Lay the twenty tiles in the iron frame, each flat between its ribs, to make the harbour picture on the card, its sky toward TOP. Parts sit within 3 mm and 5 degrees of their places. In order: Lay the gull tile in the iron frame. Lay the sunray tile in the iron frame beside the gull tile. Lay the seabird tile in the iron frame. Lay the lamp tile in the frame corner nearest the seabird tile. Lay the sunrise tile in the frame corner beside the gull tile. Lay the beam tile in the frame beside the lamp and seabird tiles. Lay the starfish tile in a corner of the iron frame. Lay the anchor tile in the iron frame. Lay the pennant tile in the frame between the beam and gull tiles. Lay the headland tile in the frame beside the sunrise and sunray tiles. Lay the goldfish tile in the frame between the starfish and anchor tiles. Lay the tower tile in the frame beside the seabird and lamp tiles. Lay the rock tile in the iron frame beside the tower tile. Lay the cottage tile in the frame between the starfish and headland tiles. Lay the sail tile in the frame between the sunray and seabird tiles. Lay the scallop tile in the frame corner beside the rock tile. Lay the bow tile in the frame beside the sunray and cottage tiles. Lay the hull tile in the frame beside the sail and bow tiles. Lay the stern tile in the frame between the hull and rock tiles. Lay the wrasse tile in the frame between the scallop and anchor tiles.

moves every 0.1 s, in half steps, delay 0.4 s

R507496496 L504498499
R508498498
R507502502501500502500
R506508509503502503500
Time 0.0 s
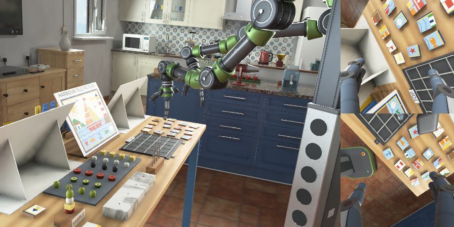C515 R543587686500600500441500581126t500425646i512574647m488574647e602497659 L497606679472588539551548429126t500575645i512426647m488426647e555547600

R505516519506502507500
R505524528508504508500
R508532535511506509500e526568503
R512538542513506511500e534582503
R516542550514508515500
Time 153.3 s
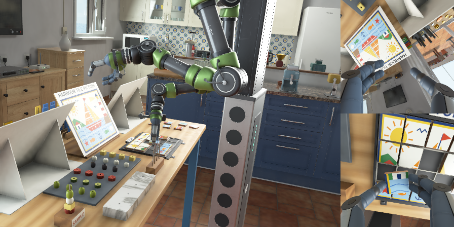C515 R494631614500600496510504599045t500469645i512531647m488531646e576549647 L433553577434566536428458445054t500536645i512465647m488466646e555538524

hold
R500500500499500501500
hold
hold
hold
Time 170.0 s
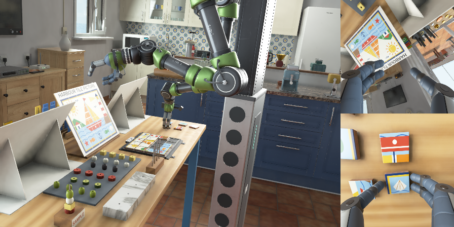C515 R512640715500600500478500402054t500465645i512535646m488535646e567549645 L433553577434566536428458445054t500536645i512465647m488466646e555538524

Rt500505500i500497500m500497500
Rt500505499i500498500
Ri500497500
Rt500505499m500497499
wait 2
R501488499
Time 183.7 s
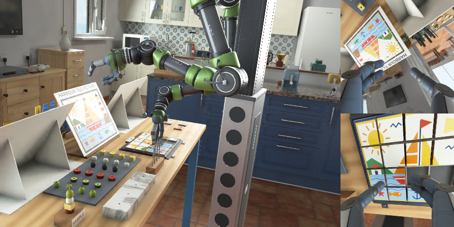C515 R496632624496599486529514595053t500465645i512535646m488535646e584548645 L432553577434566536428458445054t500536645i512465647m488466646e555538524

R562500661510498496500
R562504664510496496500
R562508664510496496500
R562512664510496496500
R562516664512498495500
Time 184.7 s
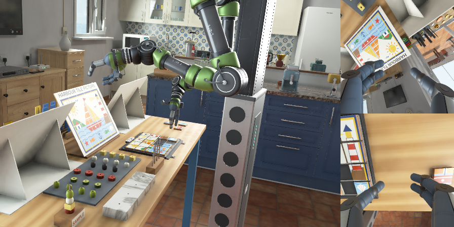C515 R519629686497600496526505597054t500464645i512535646m488535646e571549637 L432553577434566536428458445054t500536645i512465647m488466646e555538524

R509508522503498497500
hold
hold
hold
hold
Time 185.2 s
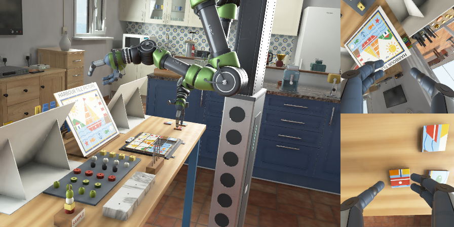C515 R529635710499600500525500597054t500464645i512535646m488535646e563549652 L432553578434566536428458445054t500536645i512465647m488466646e555538524

R500514500500502500500
R500526500
R501530499
R501526499
R501516499
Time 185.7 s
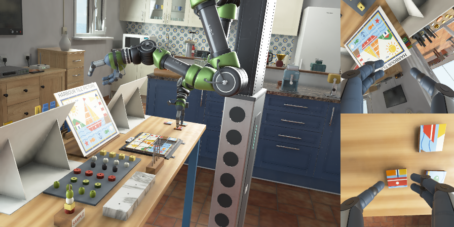C515 R529635711500600501524499597054t500464645i512535646m488535646e563549652 L433553577434566536428458445054t500536645i512465647m488466646e555538524

hold
hold
Rt500504500i500496500m500495500
hold
Ri500496500
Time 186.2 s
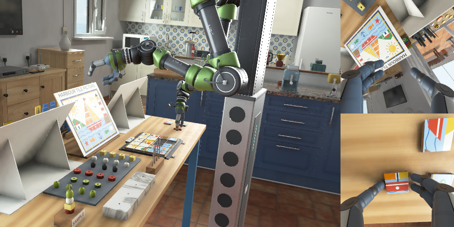C515 R529640711500600500525499597054t500464645i512535646m488535646e562549654 L432553578434566536428458445054t500536645i512465647m488466646e555538524

Rt500504500i500496500m500496500
Rt500502500i500499500m500499500
Rt500504500i500497500m500497500
hold
Rt500504500
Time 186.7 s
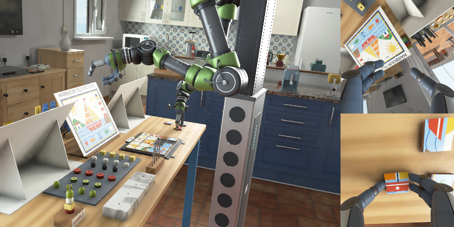C515 R529640711500600501525499597049t500466645i512533646m488532646e562549654 L433553577434566536428458445054t500536645i512465647m488466646e555538524

Rt500505500m500497500
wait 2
R501488499i500497499m500496499
R500470497
R494454484503502500500
R487448464503502503500
R473452425500504503500
R460458388496504504500
R448470359491502502500
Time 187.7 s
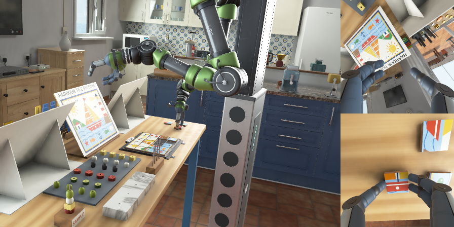C515 R529637710500600501525499597045t500468646i512530646m488530646e563549653 L432553578434566536428458445054t500536645i512465647m488466646e555538524

R443480345489500502500
R439488338486500502500
R439496335487502503500
R439502335488504505500
R439508335488504505500
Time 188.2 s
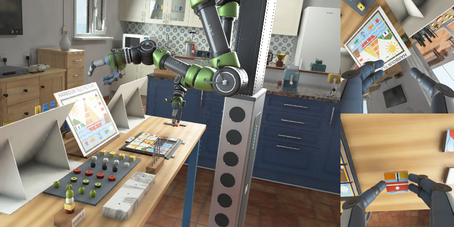C515 R522629694499600500527501596045t500468646i512530646m488530646e569549640 L432553577434566536428458445054t500536645i512465647m488466646e555538524

R440514339488504505500
R446520348488502505500
R456526378490502504500
R467526412493502504500
R480520451
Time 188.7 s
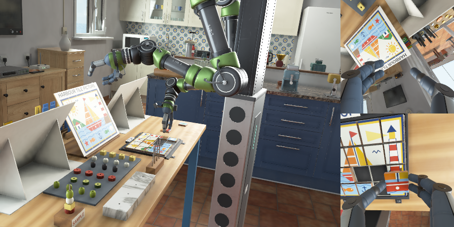C515 R507628655498600492529509595045t500468646i512530646m488530646e583547634 L433553577434566536428458445054t500536645i512465647m488466646e555538524

hold
R498504494497500503500
hold
hold
hold
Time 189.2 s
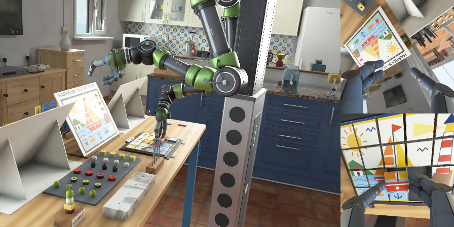C515 R500633634496599487529513595045t500468646i512530646m488530646e585547642 L432553577434566536428458445054t500536645i512465647m488466646e555538524

R500510500497500500500
R500520500494500500500
R500526500
R500522500t500504499i500498500m500497500
R500514500499500499500t500501500i500499500m500499500
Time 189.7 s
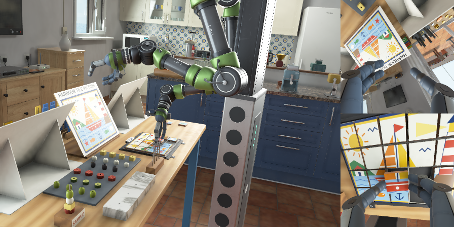C515 R499633634495599486529515594045t500468646i512530646m488530646e585547642 L433553577434566536428458445054t500536645i512465647m488466646e555538524

Rt500499500i500501500m500501500
Rt500497500i500502500m500502500
Rt500497500i500504500m500504500
Rt500497500
Ri500504500m500504500
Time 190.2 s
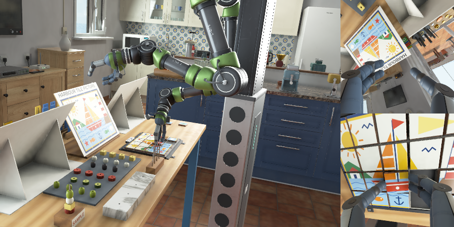C515 R499638634496599483529517594045t500468646i512530646m488530646e582548642 L432553577434566536428458445054t500536645i512465647m488466646e555538524

Ri500504500m500504500
Ri500504501
Ri500504501m500504501
Ri500504501
hold
Ri500504501m500503501
hold
Ri500505501
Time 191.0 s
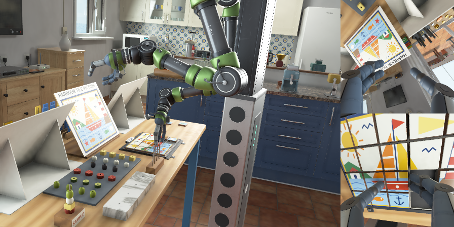C515 R499637634496599483530517594053t500464646i512533646m488534646e582548642 L433553577434566536428458445054t500536645i512465647m488466646e555538524

R501494501m500504500
R503480500
R502466509500500500500i500503500m500501500
R504460520i500498500m500498500
R507462547503500500500
R512468577504500499500i500497500
R516476609507500499500
R519482636507498499500
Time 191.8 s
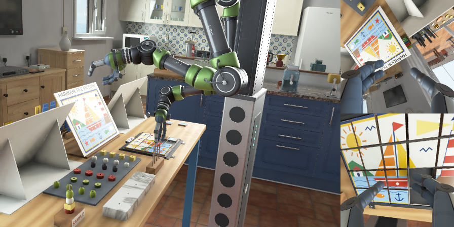C515 R499634634496599483529517594057t500464646i512538647m488537646e583548642 L432553577434566536428458445054t500536645i512465647m488466646e555538524

R520488653509498498500
R524494660510498496500
R526500662510500496500
R526502662510500496500
R524504663510500496500
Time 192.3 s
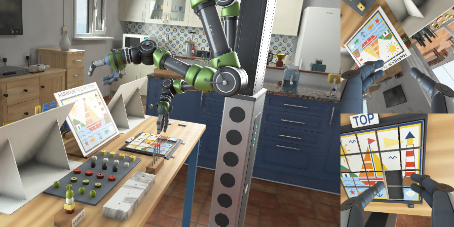C515 R502628655496599487529514595054t500464646i512535647m488535646e581548638 L433553577434566536428458445054t500536645i512465647m488466646e555538524

R526506662510500496500
R526510662510498496500
R526512662510498496500
R524516660510498496500
R523518653510498496500
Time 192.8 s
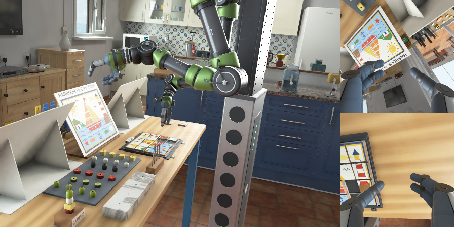C515 R507628689497600492529508595054t500464646i512535647m488535646e567549644 L432553577434566536428458445054t500536645i512465647m488466646e555538524

R520522632
R515522599506500498500
R510518560
R507510529504500499500
hold
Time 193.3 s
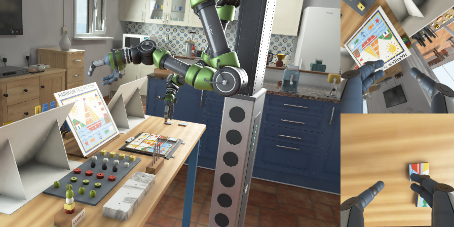C515 R512632723499600498528502596054t500464646i512535647m488535646e555546666 L432553578434566536428458445054t500536645i512465647m488466646e555538524

hold
hold
hold
hold
hold
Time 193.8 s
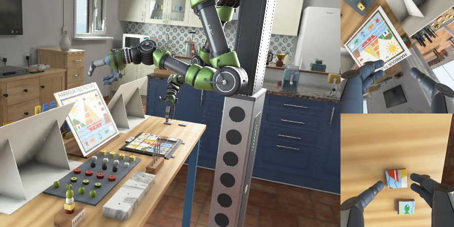C515 R514635734500600501528500596054t500464646i512535647m488535646e551542679 L432553578434566536428458445054t500536645i512465647m488466646e556537524

R500512497
R500524497500498500500
R500530497
R501526499
R501516499
hold
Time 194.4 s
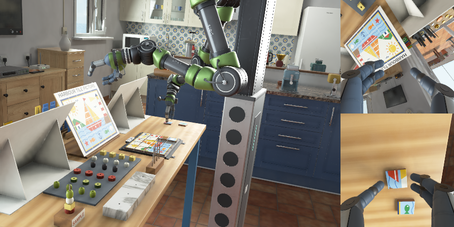C515 R514636734500600501528499596054t500464646i512535647m488535646e551542680 L432553578434566536428458445054t500536645i512465647m488466646e555538524

hold
Rt500504500i500496500m500496500
Rt500505500i500495500m500495500
hold
Rt500505500i500495500m500496500
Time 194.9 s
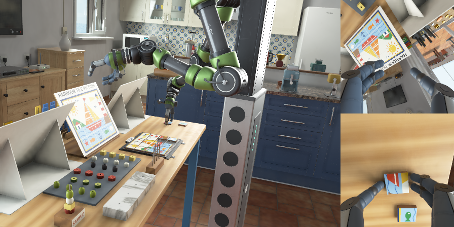C515 R514640734500600500527500596054t500464646i512535647m488535646e549540683 L432553578434566536428458445054t500536645i512465647m488466646e555537524

Rt500503500i500498500m500498500
Rt500505499i500496499m500497499
Rt500505499
Rm500497499
Rt500505499
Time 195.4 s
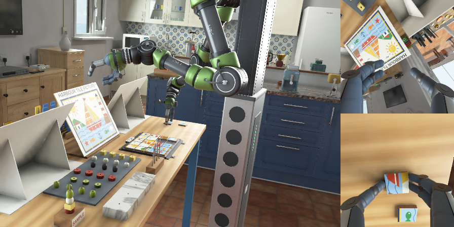C515 R514640734500600500527500596048t500466646i512531647m488531647e549540683 L432553577434566536428458445054t500536645i512465647m488466646e555538524

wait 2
R501486499
R503470497501500499500
R500456484501494499500
R496452466504484502500
R495454427511470506500
R491460393521456511500
R487468359523442514500
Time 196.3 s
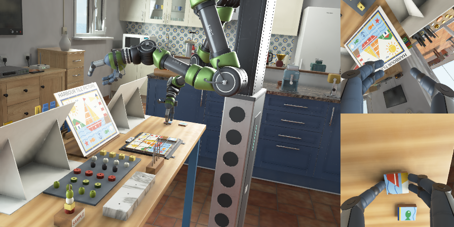C515 R514638734500600501527499596045t500468645i512530646m488530646e550541681 L432553578434566536428458445054t500536645i512465647m488466646e555538524

R486476339523428514500
R485484329518420511500
R485490329514414507500
R483498330508412503500
R483502333506410500500
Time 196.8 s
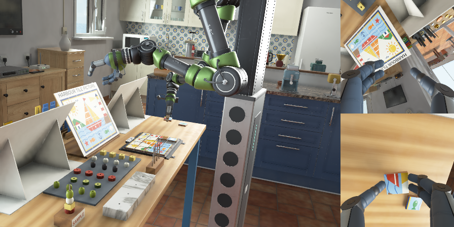C515 R512630719494599510504491599045t500468645i512530646m488530646e558548659 L432553578434566536428458445054t500536645i512465647m488466646e555537524

R483508333504412496500
R483512333505412493500
R484516343503418492500
R486520360505428490500
R488522393503444492500
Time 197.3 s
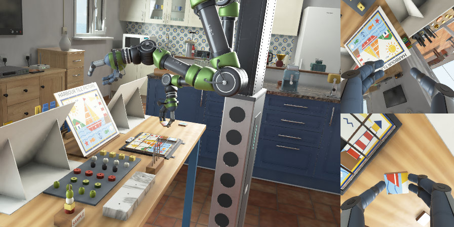C515 R508628682482598512446480582045t500468645i512530646m488530646e575549639 L432553577434566536428458445054t500536645i512465647m488466646e555538524

R490524426502462496500
R495518459500478497500
hold
hold
R499500499499500501500
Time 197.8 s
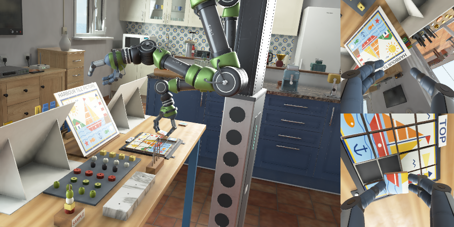C515 R505630653482598507411481542045t500468645i512530646m488530646e580548644 L433553577434566536428458445054t500536645i512465647m488466646e555538524

hold
hold
R499506499
R499512496
R499518496
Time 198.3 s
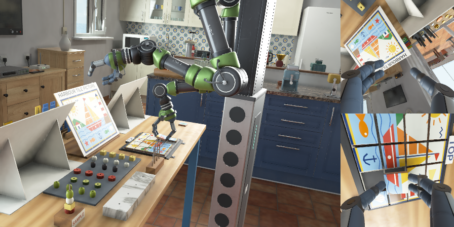C515 R504633645483598505406482529045t500468645i512530646m488530646e578549645 L432553577434566536428458445054t500536645i512465647m488466646e555538524

R500520497
R500516500
R500512500t500503500i500498500m500498500
Rt500501500i500499500m500499500
Rt500499500i500501500m500501500
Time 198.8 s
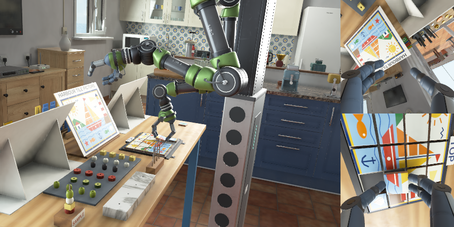C515 R503635645483598505406482529045t500468645i512530646m488530646e578549646 L432553577434566536428458445054t500536645i512465647m488466646e555538524

Rt500498500i500502500m500502500
Rt500497500i500503500m500503500
Rt500497500
Rt500497500
R503500500t500497500
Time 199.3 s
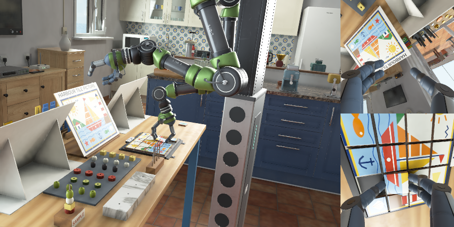C515 R503637645483598505406482529046t500468645i512530646m488530646e577549646 L432553577434566536428458445054t500536645i512465647m488466646e555538524

Rt500497500
Rt500497501
Rt500497501
hold
Rt500497500
hold
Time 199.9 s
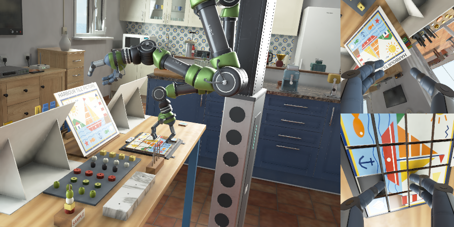C515 R503637645483598505406482529051t500465645i512533646m488533646e577549646 L432553577434566536428458445054t500536645i512465647m488466646e555538524

hold
R500486500
R503470503501498501500
R507458517503490503500t500501500i500501500m500501500
R516458536504482504500i500502500
R528464571507464505500m500502500
R540472603510448502500
R550480632510434491500
R557488649510426481500
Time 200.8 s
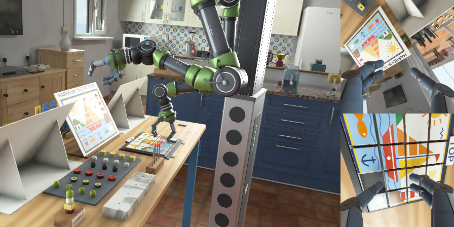C515 R504633646482598505406482528054t500462645i512533646m488533646e579549645 L432553577434566536428458445054t500536645i512465647m488466646e555538524

R563494658510424478500
R564500663508422479500
R565504664508420482500
R566508666508420485500
R568512664508418488500
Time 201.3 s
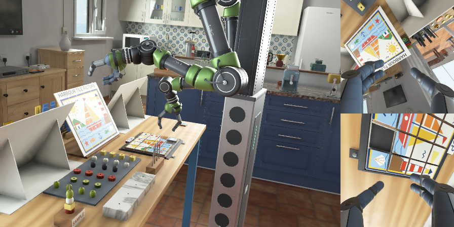C515 R510628664481598503402481495054t500464645i512535646m488535646e584547640 L433553577434566536428458445054t500536645i512465647m488466646e555538524

R568516661506420489500
R561520654506424489500
R557522639505430490500
R544524610505446493500
R532524578504462496500
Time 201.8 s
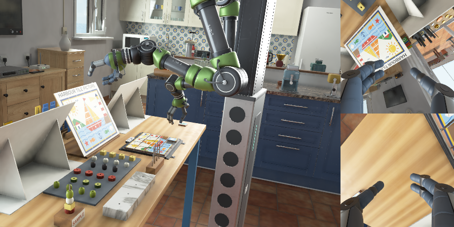C515 R524628699492600499420493441054t500464645i512535646m488535646e577548636 L432553577434566536428458445054t500536645i512465647m488466646e555538524

R517516544504478499500
hold
hold
hold
hold
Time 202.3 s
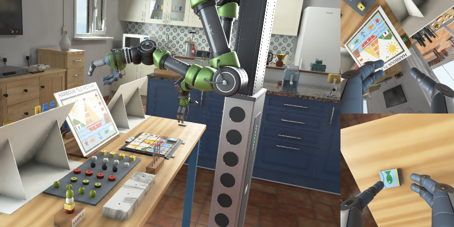C515 R536634729499600498460498408054t500464645i512535646m488535646e568549642 L432553578434566536428458445054t500536645i512465647m488466646e555538524

hold
R500500500
R500502500
R500514500
R501526499
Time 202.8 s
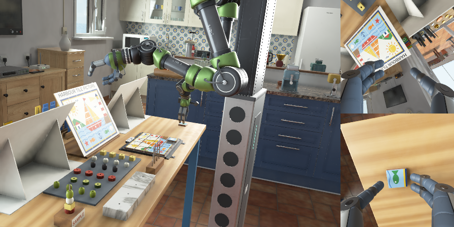C515 R537635732499600499464499407054t500464645i512535646m488535646e567549643 L433553577434566536428458445054t500536645i512465647m488466646e555538524

R501530499
R501526499
R500516500
hold
Rt500500501
Rt500503501i500496501m500496501
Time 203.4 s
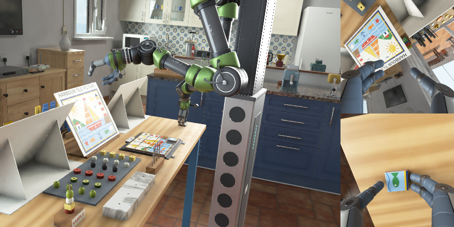C515 R537639732499600499464499407054t500464645i512535646m488535646e566549644 L433553577434566536428458445054t500536645i512465647m488466646e555538524

Rt500504500i500495500
Rt500505500i500495500m500495500
Rt500505500i500496500m500496500
Rt500503500
Rt500504499i500497499m500497499
